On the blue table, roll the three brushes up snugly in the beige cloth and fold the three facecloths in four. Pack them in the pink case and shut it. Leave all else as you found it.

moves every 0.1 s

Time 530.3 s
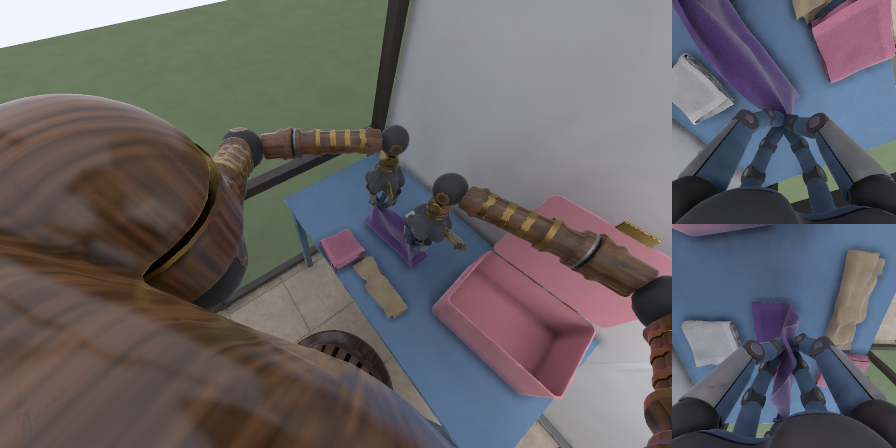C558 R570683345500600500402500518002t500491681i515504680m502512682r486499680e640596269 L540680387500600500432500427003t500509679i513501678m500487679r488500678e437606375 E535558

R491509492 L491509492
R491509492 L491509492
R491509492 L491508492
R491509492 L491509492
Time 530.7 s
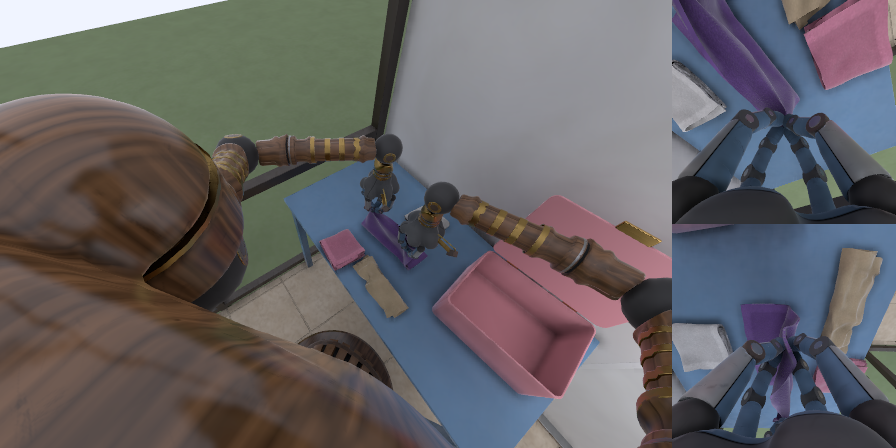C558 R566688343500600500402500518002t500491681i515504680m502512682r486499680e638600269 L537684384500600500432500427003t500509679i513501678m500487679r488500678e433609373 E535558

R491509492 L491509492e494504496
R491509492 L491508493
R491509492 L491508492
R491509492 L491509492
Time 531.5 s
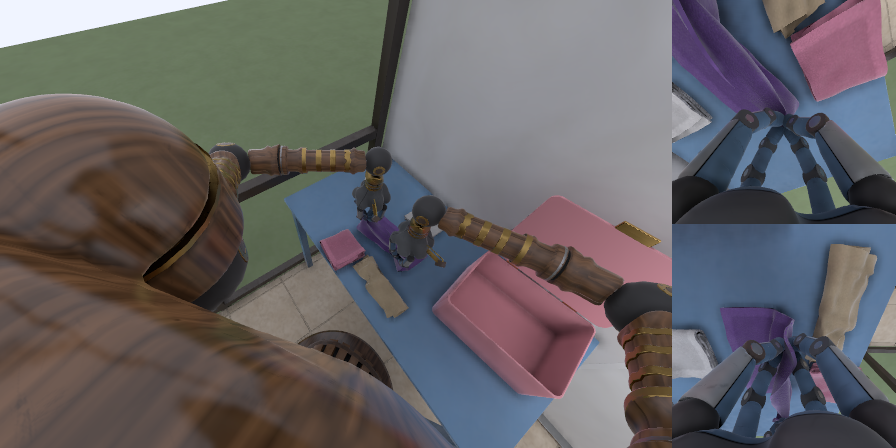C558 R560695338500600500402500518002t500491681i515504680m502512682r486499680e636605269 L531692380500600500432500427003t500509679i513501678m500487679r488500678e427612369 E535558

hold
hold
hold
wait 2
R507500502498500503500 L505502502
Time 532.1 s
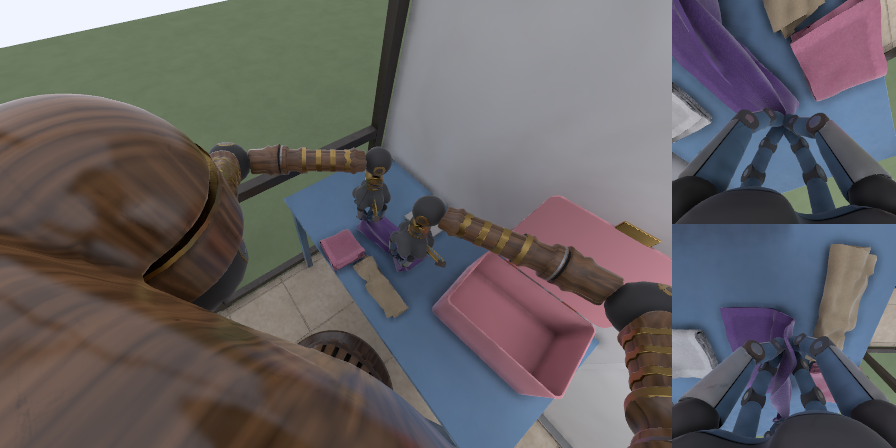C558 R560695338499600500402500517002t500491681i515504680m502512682r486499680e636605269 L531692380500600500432500427003t500509679i513501678m500487679r488500678e427612369 E535558

R513502506496499505500 L510505505500499500500
R516503507495499506500 L513506507500498500500
R516503507495499506500 L513505507
R516502507496498506500 L512505507500499500500
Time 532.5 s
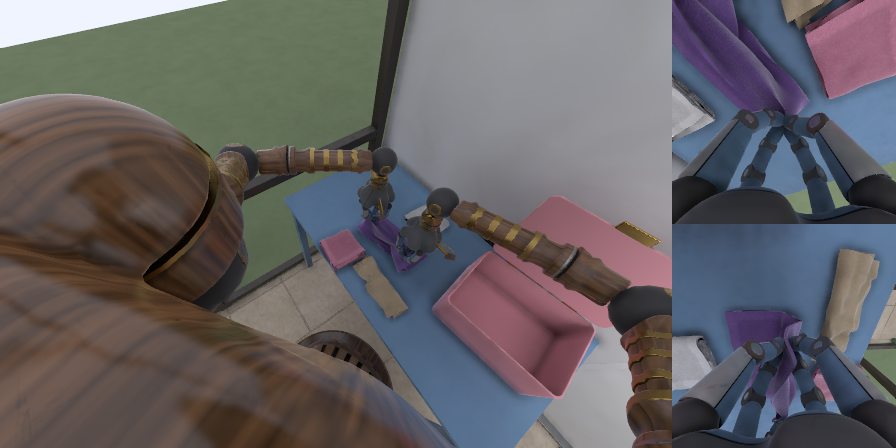C558 R566697342491599492402492516002t500491681i514504680m502513682r486499680e636605267 L536696383500600499433500426003t500509679i513501678m500487679r488500678e432614370 E535558

R515502506496498506500 L511506506500498500500
R513505505495499506500 L510508505
R511508504495499507500 L509510504501499500500e513503501
R510508504496499507500 L508511505501498500500e513503501
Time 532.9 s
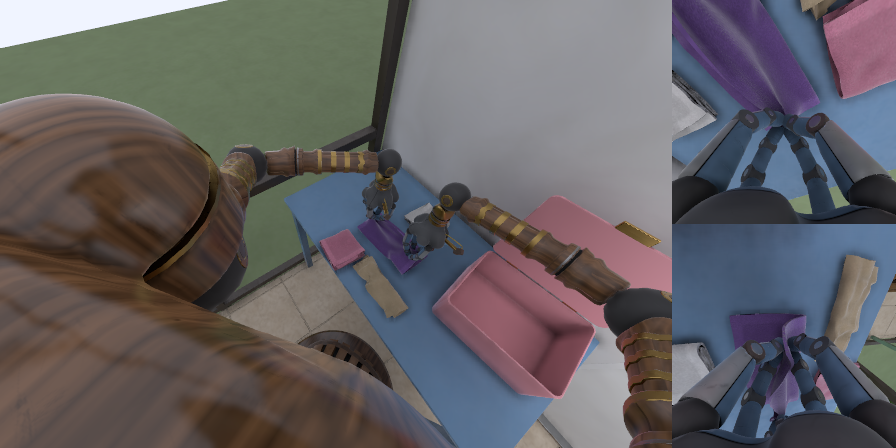C558 R571700344481597484403483515002t500491681i514504680m502513682r486499680e636607267 L540700386500600499435499424003t500509679i513501678m500487679r488500678e437615371 E535558

R510508504496499506500 L509511505
R510509503495498506500 L509511504501499500500
R510509503495498506500 L508511505501498499500
R510510504495500505500 L507512504500498499500
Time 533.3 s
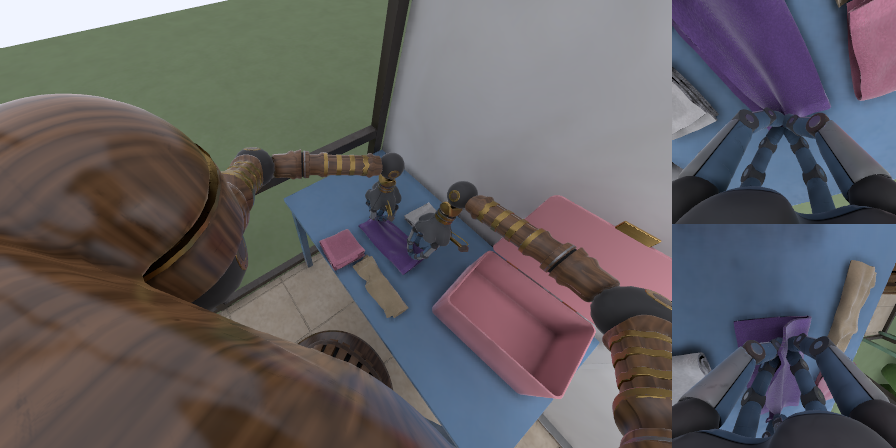C558 R575705346472593476404475514002t500491681i514504680m502513682r486499680e633610269 L544706389500600499437500422003t500509679i513501678m500487679r488500678e442617370 E535558

R508512503495501504500 L506512503500498500500
R508513502495501504500 L506513503501498500500
R507512502495501503500 L505512502501498500500
R505507501497500502500 L503506500
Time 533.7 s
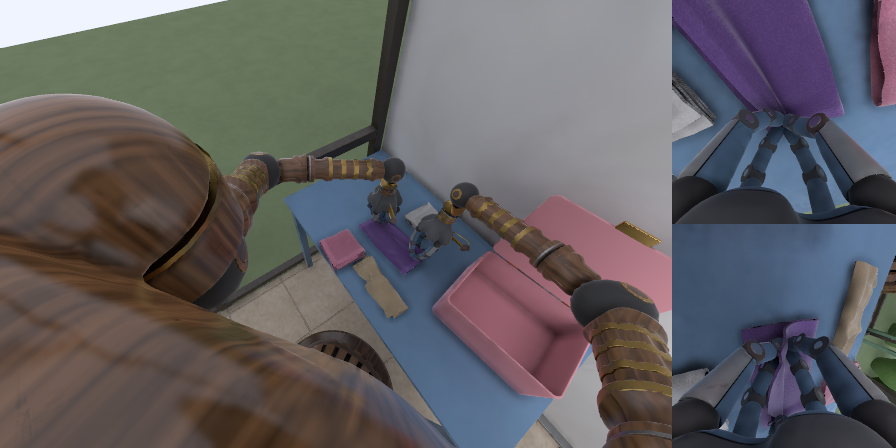C558 R578711348466589469406470518002t500491681i514504680m502513682r486499680e627612273 L547712390500600499439499421003t500509679i513501678m500487679r488500678e446620369 E535558

hold
hold
L499499499
hold
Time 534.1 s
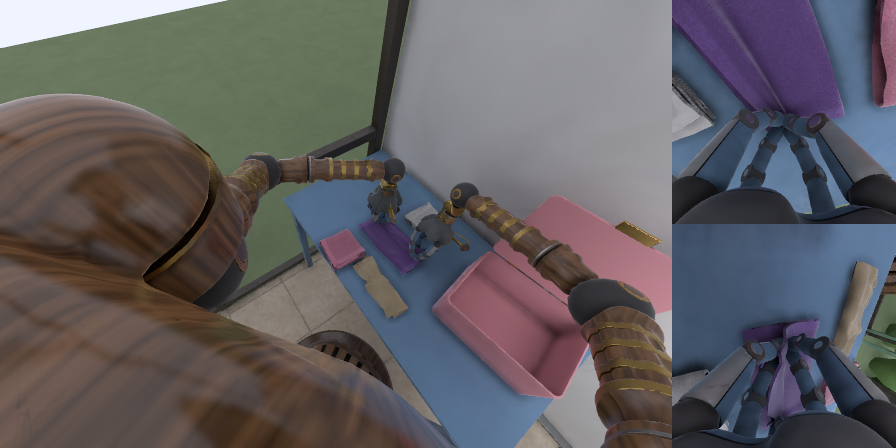C558 R578711348466589469406470517002t500491681i514504680m502513682r486499680e627613273 L547712390500600499439500421003t500509679i513501678m500487679r488500678e446620369 E535558

L500499499
hold
R502498499 L501498499501499500500
R503498500 L501498500501498500500
R504498501 L502499501500498500500
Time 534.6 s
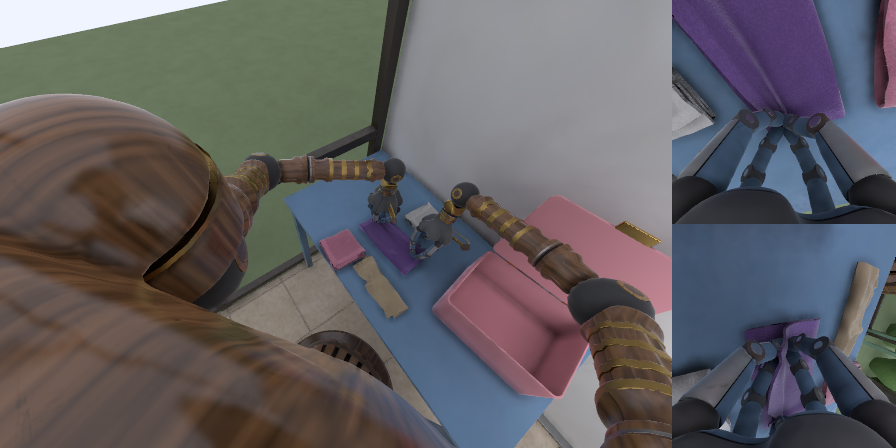C558 R579711348466589469406470517002t500491681i514504680m502513682r486499680e627613274 L547712390500600500441500420003t500509679i513501678m500487679r489500677e446621369 E535558

R505498501 L502499501500498500500
R504498501 L501498501500498500500
L500498500
hold
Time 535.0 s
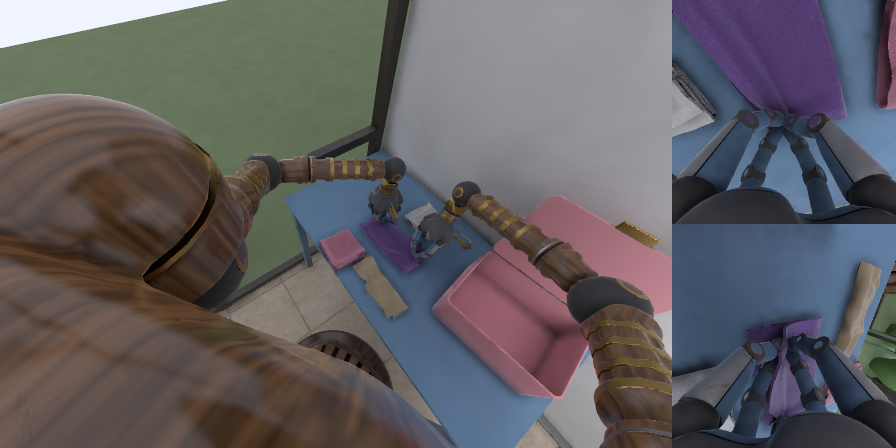C558 R580711349466589469406470517002t500491681i514504680m502513682r486499680e626612274 L548712391501600499442500418003t500509679i513501678m500487679r489500677e447621368 E535558

R500498498
hold
Rt500508495i488496493m498487491r512501493 L500499499t500496497i493499495m500508495r505500496
Rt500495498i500496497m498501495r499501497 Lt500509499i505499498m500496498r493500499
Rt500482499i513496499m498514498r486501499 Lt500515499i517499500m500483500r481500501
Rt500479499i517497499m498520501r483501499 Lt500521501i520499502m500480501r479500502
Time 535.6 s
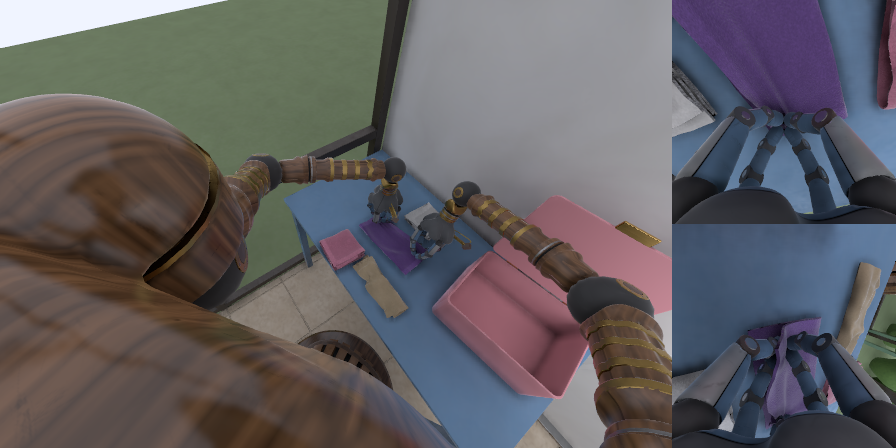C558 R580711349466589469406470517012t500484679i518501679m501516678r483499678e626612274 L548713391500600499442500418015t500517678i519501677m500482677r482500676e447621368 E535558

Rt500481499i516499500m499518500r483501500 Lt500517501i516499502
Rt500492499i508500500m500509499r491500500 Li508500501
Rt500498500m500502499r497500501
Li501500500
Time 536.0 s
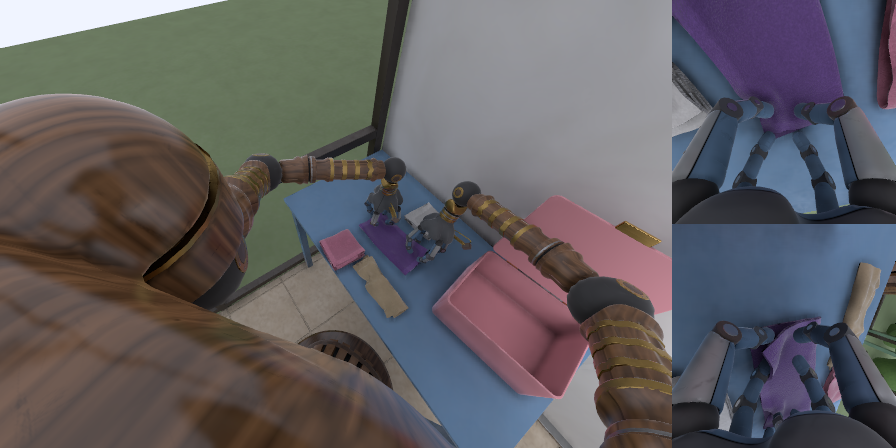C558 R580711349466589469406470517045t500468679i532500678m500532679r468500679e626612274 L548713391500600499442500418048t500534679i534500679m500467679r466500679e447621368 E535558

Rt500502499i497500499m500496499r503500499
Rt500506498i492500497m500491497r508500497
R500497499t500505498m500493497r507500497
Ri496500499m500497499r503500499
Rt500500501i500500501
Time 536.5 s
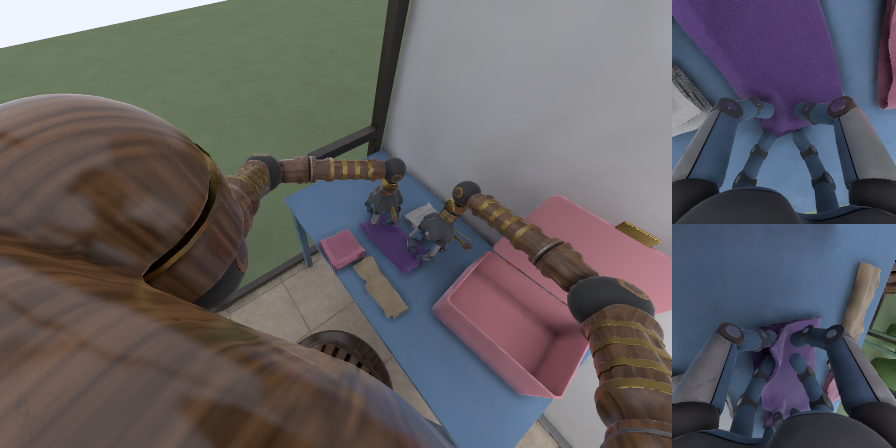C558 R580711349466589469406470517033t500473677i526500677m500525676r474500677e626612274 L548713391500600499442500418048t500534679i534500679m500467679r466500679e447621368 E535558

Rt500498501i502500501m500502501r498500501
R501498499i502500501m500502501
Ri502500501r498500501
Rm500502501r498500501
R500497498t500499501i502500501m500502501
Rr498500501
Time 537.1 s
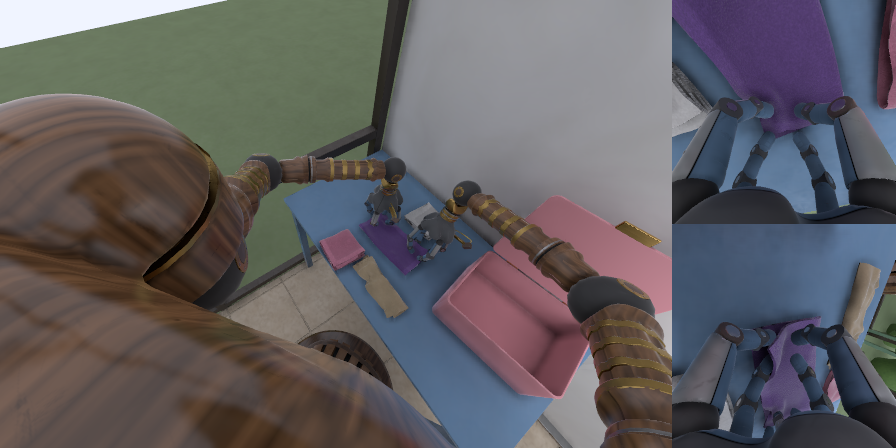C558 R580710349466589469406470517037t500471678i527500678m500527677r472500678e626612274 L548713391500600499442500418048t500534679i534500679m500467679r466500679e447621368 E535558

hold
hold
R506491504 L500489499500499500500e503495504
R511484510 L500480499
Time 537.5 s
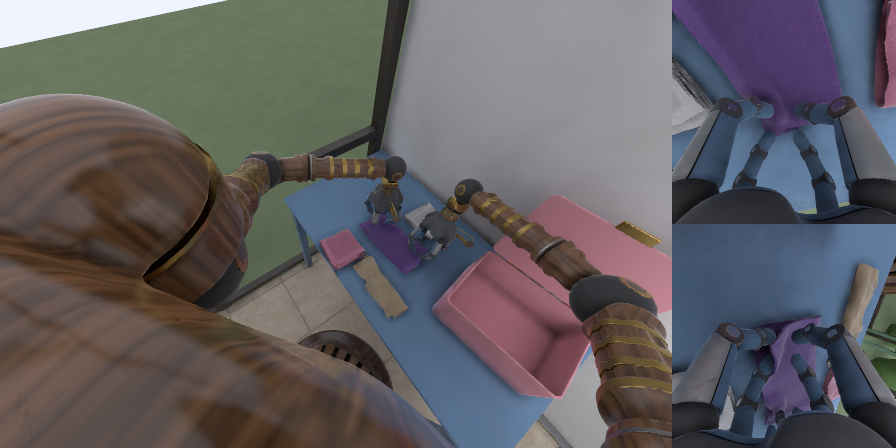C558 R582708351466589469406470517039t500470679i528500678m500528678r471500678e626611275 L548710391500600500443500418048t500534679i534500679m500467679r466500679e447620369 E535558

R513481512m500501501 L500476499500498500500
R512482510 L500477498500497500500
R513482511501500498500t500498501i503500501m500503501r498500501 L501479494500497500500
R512482512502500497500t500498500 L502482490500496500500
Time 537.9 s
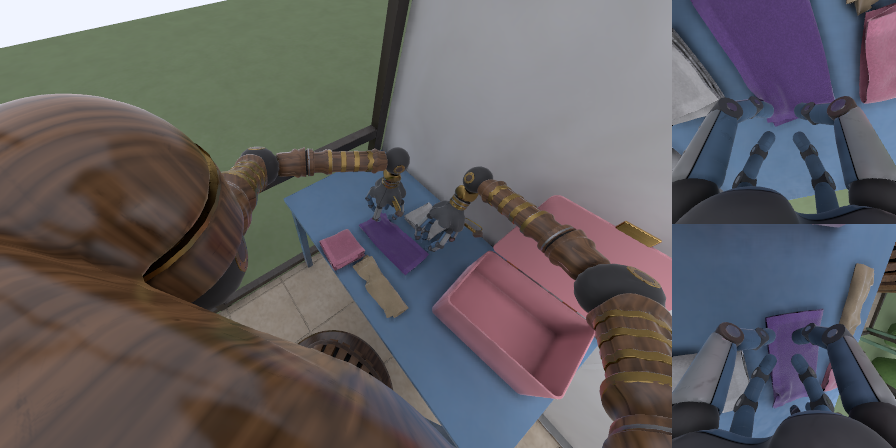C558 R588701356468590470406472517042t500469679i530500679m500530679r470500679e627606278 L548701389501600500446500416048t500534679i534500679m500467679r466500679e445617370 E535558

R511481512504500496500r498500500 L503485485500494501500
R509481512505500495500 L504487483500493501500e505500500
R509481513506500494500i501500500 L505487481500493500500e505501500
R509481514506500494500 L504486482500493500500
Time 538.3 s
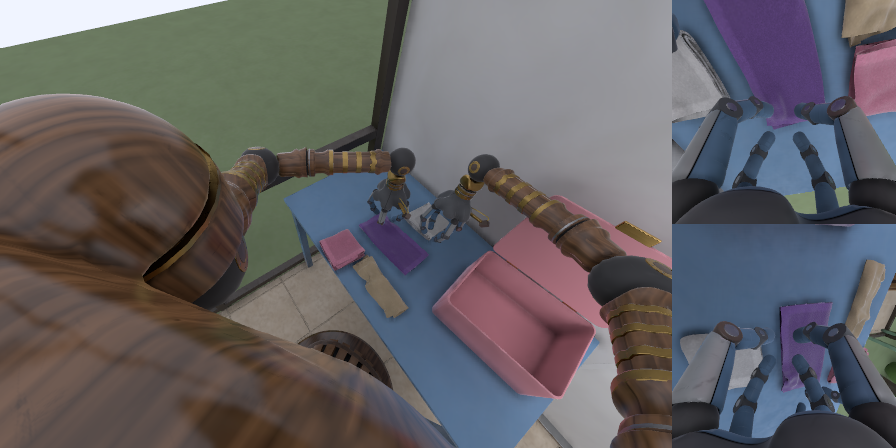C558 R592693363475594477404478515044t500468679i531500679m500531679r468500679e629600279 L549696382500600500456500410048t500534679i534500679m500467679r466500679e445617371 E535558

R509482513506500494500 L504487482500493500500
R509482513506500494500 L504488482500493500500
R509482513506500494500 L505490481500494500500
R508482514506500494500 L507493481500495500500
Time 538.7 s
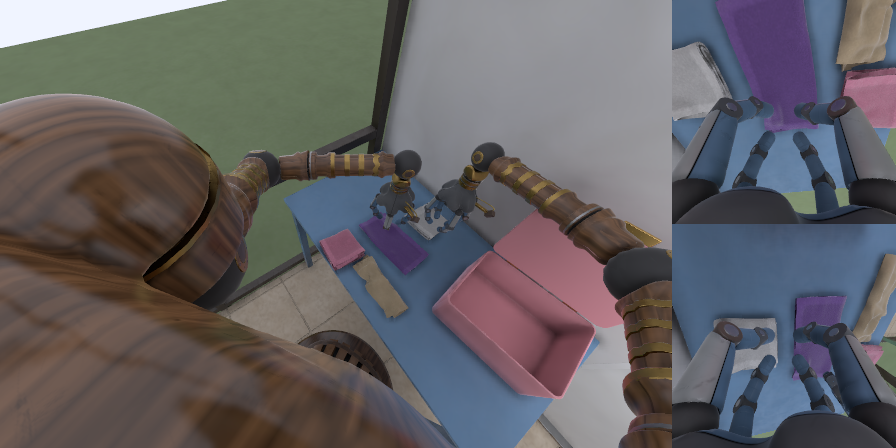C558 R596687369483597484402485514044t500468679i532500679m500531679r468500679e631594280 L551692376501600500464500407048t500534679i534500679m500467679r466500679e446619370 E535558

R508483515506500494500 L510498481500495500500
R508484516506500494500 L512502482500495500500e515506497
R507485516506500494500 L513503482500496500500
R507484516506500494500 L512503483500496500500
